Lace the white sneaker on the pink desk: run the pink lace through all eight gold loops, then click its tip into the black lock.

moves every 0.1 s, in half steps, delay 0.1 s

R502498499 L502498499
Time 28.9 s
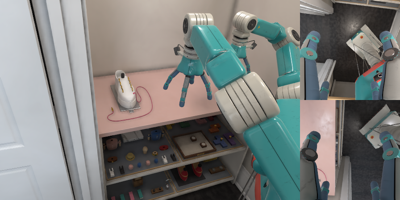C534 R596617482500600500465501406126t500427623i572500623m500572623r428500623e658589507 L536602414501600501535499594126t500573623i573500623m500427623r427500623e549564345

B503500504
B509500514
L498498501 B517501529
R496498501 B526501544
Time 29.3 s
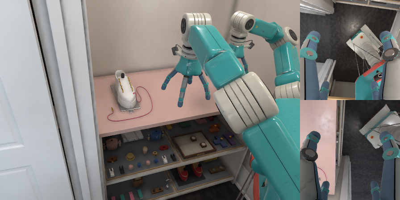C534 R591617482500600500467500406126t500427623i572500623m500572623r428500623e654589508 L533602413500600501533499594126t500573623i573500623m500427623r427500623e548564345

R494498499 L496498498 B534502555
B540503564
R497498500 B543505569
L499498498 B547507569
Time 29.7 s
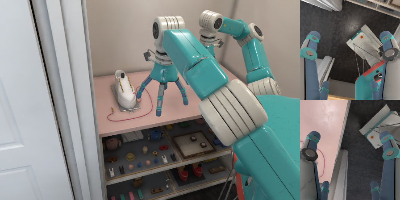C534 R557617479500600500484500401126t500427623i572500623m500572623r428500623e619589515 L512602400500600501516499599126t500573623i573500623m500427623r427500623e539564337

B547508563
B546509555
B544511546
B539513538
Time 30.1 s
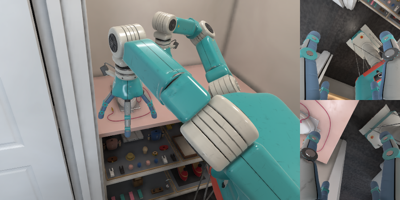C534 R512617466500600501508500400126t500427623i572500623m500572623r428500623e564589515 L487602379500600501492499600126t500573623i573500623m500427623r427500623e530564323

B531514529
B522515516
R507496503 L505496504 B512517500
B504518487
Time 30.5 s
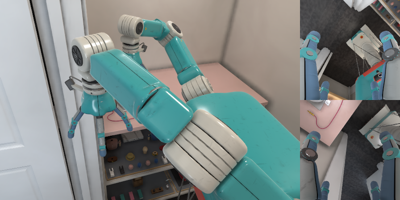C534 R486617454501600501521501402126t500427623i572500623m500572623r428500623e527589509 L473602364501600501478499598126t500573623i573500623m500427623r427500623e523564314

hold
hold
hold
hold
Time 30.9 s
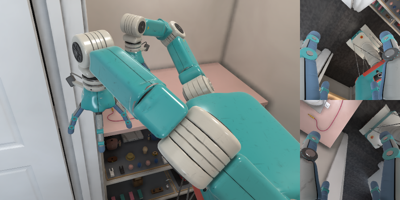C534 R489617457500600501518501402126t500427623i572500623m500572623r428500623e529589510 L473602367500600501481499598126t500573623i573500623m500427623r427500623e520564315

hold
hold
hold
hold
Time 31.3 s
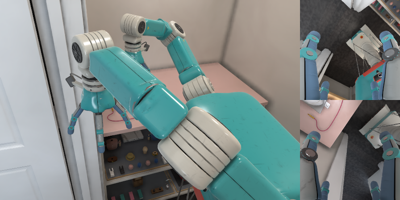C534 R489617456500600501518501402126t500427623i572500623m500572623r428500623e530589510 L473602367500600501481499598126t500573623i573500623m500427623r427500623e520564315

Ri502500499r498500499 B500500500
Ri508500496r492500496
Ri516500491r484500491
Ri516500491r484500491
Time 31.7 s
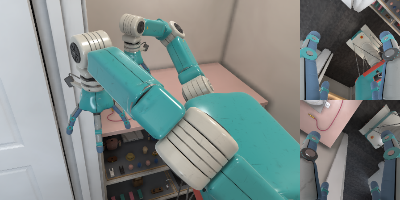C534 R489617456500600501518501402126t500427623i576500621m500572623r424500621e529589510 L472602367501600501481499598126t500573623i573500623m500427623r427500623e520564315

hold
Ri510500493r490500493
R499498498i508500494r492500494
hold
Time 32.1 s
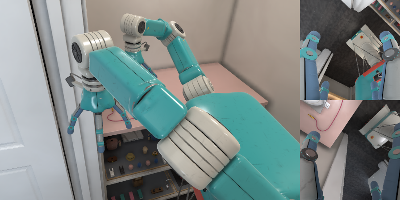C534 R489617457500600501518501402126t500427623i592500612m500572623r408500612e530589510 L473602367500600501482499598126t500573623i573500623m500427623r427500623e520564315

hold
R500500507500496503500t500508500m500492500 L507498493
R499502516497490507500t500512500m500488500 L515498483
R499504523496486508500t500511500m500489500 L525496470
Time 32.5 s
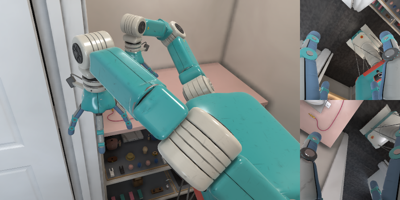C534 R489617457499600500520501402123t500432624i596500609m500568624r404500609e530590510 L474602366500600501482499598126t500573623i573500623m500427623r427500623e521564314

R498508528495482511500t500509499m500490499 L536496460
R495510535493478515500t500507500m500490500 L547496448
R494512541493474517500t500505500m500489500 L554496441
R496512544493472517500t500505500m500488500 L560496432
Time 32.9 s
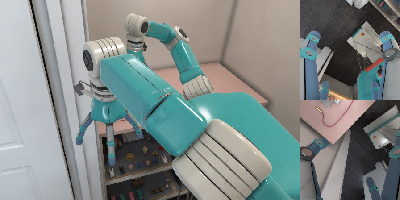C534 R488619464491599495534498406098t500444623i596500609m500555623r404500609e535596514 L482602357500600501481499598126t500573623i573500623m500427623r427500623e525559302

R496512544493474517500t500506500m500489499 L565496425e548482415
R495510538494476516500t500507500m500489495 L568496423e554486413
R496508532495480513500t500508500m500488491 L568498423e555494415
R496506525497484509500t500508499m500487489 L567498422e557502417
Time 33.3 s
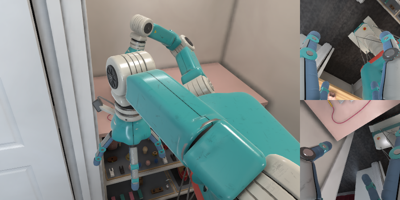C534 R486622472481597487552499414076t500451623i596500609m500541621r404500609e544607517 L496602341499600501482499598126t500573623i573500623m500427623r427500623e534556284

R497504517497490507500t500508497m500488492 L567498424500500497500e556508422
R499500508t500509495m500489496 L563496429e556512430
R501498504501498502500t500510492m500490499 L558496436
Rt500512490m500488499 L549496444
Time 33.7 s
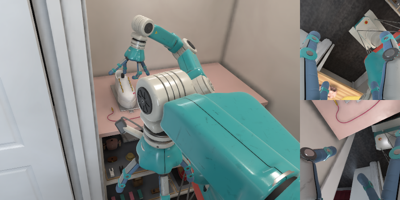C534 R486623475478596484557499418051t500462620i596500609m500526612r404500609e547611518 L509602325500600501481499598126t500573623i573500623m500427623r427500623e547557266

Rt500510493m500494500 L538496454
R502498499t500508496m500494499 L529496468
Rt500506499 L518498480
Rt500505500m500497500 L509498492
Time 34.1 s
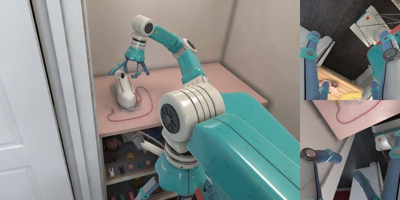C534 R486623475477596484557500418031t500474611i596500609m500518611r404500609e547611518 L517602316500600501481499598126t500573623i573500623m500427623r427500623e555561257

Rt500505500
Rt500506500
Rt500505500
Rt500505500
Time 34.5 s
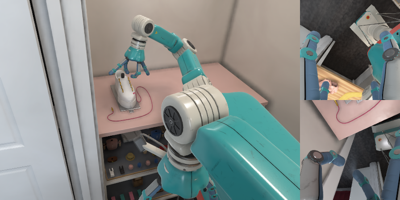C534 R486623475477596484557500418022t500481611i596500609m500516611r404500609e547611518 L517602316500600501481499598126t500573623i573500623m500427623r427500623e556561256

Rt500501499m500497498
R500496500t500503497i498500502m500492495r502500502 L502496499
Rt500501500i500500499m500501500r500500499
R503496500 L503496500
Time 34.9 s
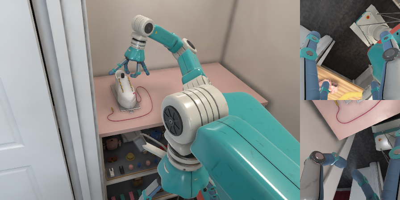C534 R486623475478596484557500418014t500484610i595500609m500512609r405500610e547611518 L517602315500600501481499598126t500573623i573500623m500427623r427500623e556561256

R503496500r498500498
Ri503500497
Ri503500497
B502500497
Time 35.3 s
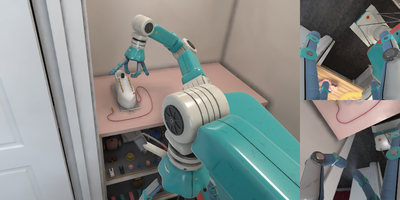C534 R486623475478596484557500418018t500484611i593500611m500516611r406500610e547611518 L518601315500600501481499598126t500573623i573500623m500427623r427500623e556561256

B507500488
B514500474
R498500501 L496498501 B521499457
B528498442
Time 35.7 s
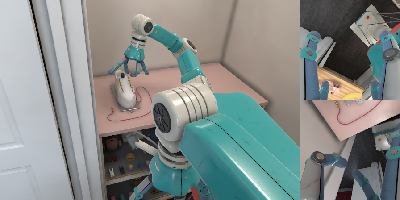C534 R485623477477596485555500416018t500484611i593500612m500516611r405500610e547611518 L512601317500600501485499599126t500573623i573500623m500427623r427500623e551561256

R501498502500502500500 B534497433
B539495428
B543494424
R500500503 B544493425
